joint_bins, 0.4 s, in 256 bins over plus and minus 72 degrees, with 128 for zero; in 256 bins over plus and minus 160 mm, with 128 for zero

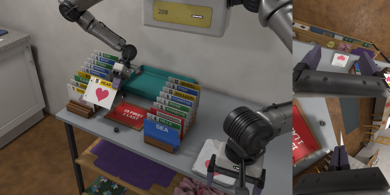R joints -28 63 -79 122 -65 -76 32, 32 -311 212, 68 -8 -73, 72 -9 69, 2. L joints 51 45 -56 95 63 -95 41, 536 289 387, 0 0 -100, 0 -100 0, 94. Torso joints 652. Base. Camera 1016 275 943, -75 -33 -57, -40 92 0

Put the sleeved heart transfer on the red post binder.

126 97 123 90 94 107 140 1 128 128 128 128 128 128 128 255 130 128 128 128
